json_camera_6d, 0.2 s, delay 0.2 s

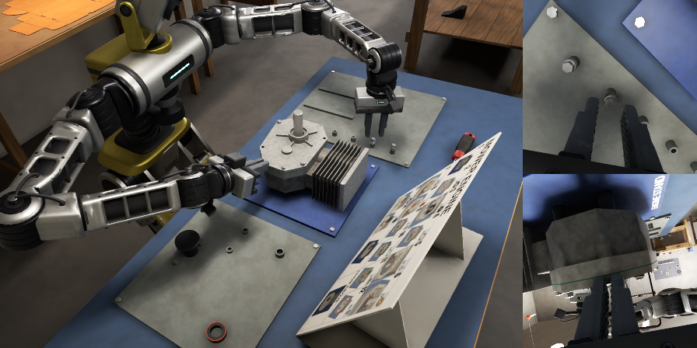R 0 -21 961, 63 -24 74, -76 -41 51, 5. L 294 -111 1108, 8 72 69, -100 2 9, 24. Base. Camera 1577, -7 -73 -68
{"right": {"position": [0.000, -0.021, 0.961], "rotation": [-0.174, 0.881, 0.439, -0.756, -0.405, 0.515], "gripper": 0.005}, "left": {"position": [0.294, -0.111, 1.108], "rotation": [-0.049, 0.691, -0.721, -0.996, 0.021, 0.088], "gripper": 0.024}, "base": [0.000, 0.000, 0.000]}

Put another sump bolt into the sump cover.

{"right": {"position": [0.001, -0.022, 0.963], "rotation": [-0.175, 0.881, 0.439, -0.759, -0.405, 0.510], "gripper": 0.007}, "left": {"position": [0.294, -0.100, 1.116], "rotation": [-0.051, 0.685, -0.727, -0.996, 0.019, 0.087], "gripper": 0.024}, "base": [0.000, 0.000, 0.000]}
